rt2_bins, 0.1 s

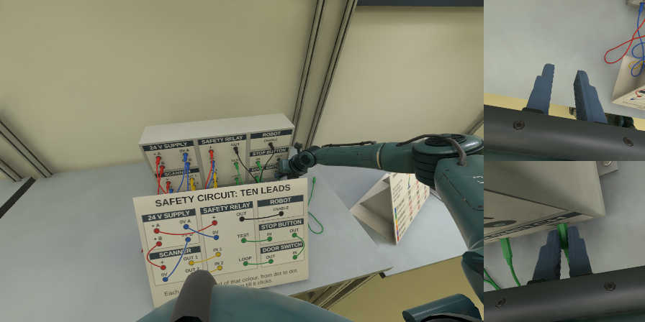R 612 -286 46, 48 26 -84, 0 -95 -30, 10. L 338 423 367, 44 0 -90, -1 -100 0, 25. Base. Head -12 40. Camera 110 -17 586, 75 -16 -64, -21 -98 0

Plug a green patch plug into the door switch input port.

0 124 128 128 128 128 128 254 128 128 128 128 128 128 198 128 128 128 128 128
